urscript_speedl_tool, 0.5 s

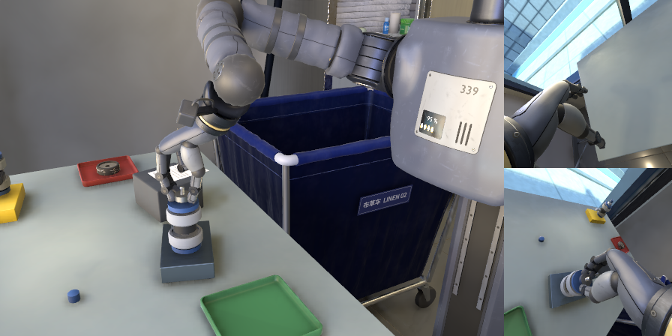R -118 323 656, 0 100 -1, -88 1 47, 19, tips 14 29 124, 24 63 126, 5 63 125, -10 43 56, -22 42 51. L 220 236 213, 0 100 0, 85 0 52, 96, tips 15 12 123, 21 -106 124, 4 -106 125, -13 -107 122, -28 -104 102. Base. Camera 465, 0 39 92, 100 1 0

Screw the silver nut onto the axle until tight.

speedl(in_tool([-0.001, 0.000, -0.001, 0.00, -0.01, 1.87]), a=5) # right
rq_move(243) # right
set_thumb([0.000, 0.000, 0.000]) # right
set_index([0.000, 0.000, 0.000]) # right
set_middle([0.000, 0.000, 0.000]) # right
set_ring([0.000, 0.000, 0.000]) # right
set_little([0.000, 0.000, 0.000]) # right
speedl(in_tool([0.000, 0.000, 0.000, 0.00, 0.00, 0.00]), a=5) # left
rq_move(0) # left
set_thumb([0.000, 0.000, 0.000]) # left
set_index([0.000, 0.000, 0.000]) # left
set_middle([0.000, 0.000, 0.000]) # left
set_ring([0.000, 0.000, 0.000]) # left
set_little([0.000, 0.000, 0.000]) # left
set_base([0.000, 0.000, 0.000])
